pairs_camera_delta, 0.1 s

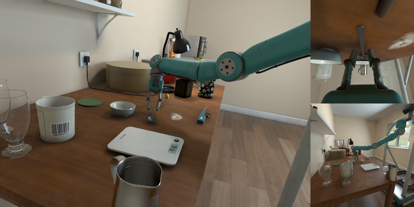R -10 15 940, -12 94 -33, 99 12 -1, 31. Camera 351, 9 -94 -32

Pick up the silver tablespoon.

position x=+1 y=+11 z=+3 rotation rx=+0.1 ry=-0.5 rz=-1.1
